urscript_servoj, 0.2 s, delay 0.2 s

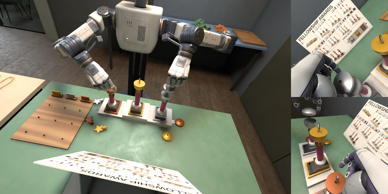R joints 66 29 -49 89 87 -77 13, 568 -31 970, -33 32 -89, 70 71 0, 43, tips 15 7 125, 15 87 125, 6 44 74, -10 40 66, -22 39 59. L joints 99 60 -83 109 78 -72 37, 565 239 1027, 0 -1 -100, -97 25 0, 32, tips 15 -14 124, 15 -77 125, 6 -45 63, -11 -43 56, -22 -42 51. Torso joints 615. Base. Camera 1067 156 1417, -72 -2 -69, -14 98 12
servoj([1.1469, 0.4987, -0.8492, 1.5474, 1.5150, -1.3437, 0.2264]) # right
rq_move(140) # right
set_thumb([0.015, 0.007, 0.125]) # right
set_index([0.015, 0.087, 0.125]) # right
set_middle([0.006, 0.044, 0.074]) # right
set_ring([-0.010, 0.040, 0.066]) # right
set_little([-0.022, 0.039, 0.059]) # right
servoj([1.7284, 1.0482, -1.4409, 1.9052, 1.3630, -1.2612, 0.6438]) # left
rq_move(171) # left
set_thumb([0.015, -0.014, 0.124]) # left
set_index([0.015, -0.077, 0.125]) # left
set_middle([0.006, -0.045, 0.063]) # left
set_ring([-0.011, -0.043, 0.056]) # left
set_little([-0.022, -0.042, 0.051]) # left
set_torso([0.615])
set_base([0.000, 0.000, 0.0000])

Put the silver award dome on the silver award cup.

rq_move(139) # right
set_index([0.015, 0.087, 0.126]) # right
servoj([1.6978, 1.0544, -1.4515, 1.9211, 1.3332, -1.2331, 0.6588]) # left
rq_move(212) # left
set_thumb([0.016, -0.027, 0.123]) # left
set_index([0.016, -0.065, 0.124]) # left
set_ring([-0.011, -0.044, 0.055]) # left
set_little([-0.021, -0.041, 0.051]) # left
